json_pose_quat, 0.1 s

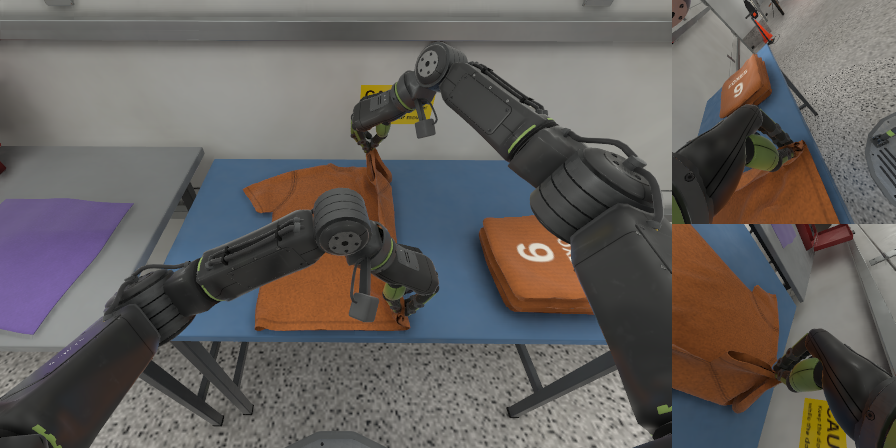R 689 -72 898, 36 -4 -93, 11 99 0, 0, tips 15 42 124, 22 49 125, 5 51 127, -13 47 122, -28 49 109. L 344 -113 811, 0 -1 -100, -4 100 -1, 0, tips 14 -37 124, 21 -52 126, 6 -52 126, -13 -47 122, -28 -49 109. Base. Head 0 47. Camera 103 -1 1272, 68 0 -73, 0 -100 0
{"right": {"position": [0.689, -0.072, 0.898], "rotation": [0.185, 0.055, 0.981, -0.009], "gripper": 0.000, "thumb": [0.015, 0.042, 0.124], "index": [0.022, 0.049, 0.125], "middle": [0.005, 0.051, 0.127], "ring": [-0.013, 0.047, 0.122], "little": [-0.028, 0.049, 0.109]}, "left": {"position": [0.344, -0.113, 0.811], "rotation": [0.000, -0.020, 1.000, -0.003], "gripper": 0.000, "thumb": [0.014, -0.037, 0.124], "index": [0.021, -0.052, 0.126], "middle": [0.006, -0.052, 0.126], "ring": [-0.013, -0.047, 0.122], "little": [-0.028, -0.049, 0.109]}, "base": [0.000, 0.000, 0.000], "head": [0.002, 0.819]}

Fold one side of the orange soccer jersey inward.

{"right": {"position": [0.691, -0.051, 0.882], "rotation": [0.193, 0.047, 0.980, -0.007], "thumb": [0.021, 0.080, 0.102], "index": [0.018, 0.027, 0.114], "middle": [0.005, 0.037, 0.119], "little": [-0.028, 0.050, 0.109]}, "left": {"position": [0.344, -0.105, 0.808], "rotation": [0.001, -0.020, 1.000, -0.002], "thumb": [0.020, -0.077, 0.103], "index": [0.019, -0.028, 0.115], "middle": [0.005, -0.039, 0.119], "ring": [-0.013, -0.047, 0.121]}, "head": [0.000, 0.820]}
